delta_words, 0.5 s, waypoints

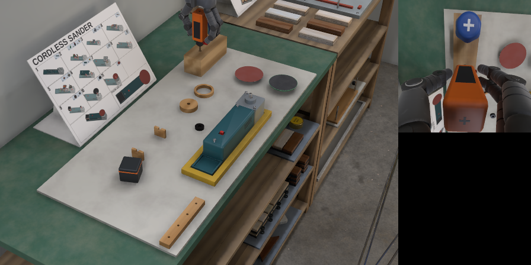R -1 1009 1779, 0 100 1, 86 1 -51, 54, tips 0 -39 177, 15 38 178, -15 38 178. Base. Camera 1158, 0 63 77, 100 0 0

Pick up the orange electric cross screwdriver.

R right 0 close 16t500509500i500491500m500493500
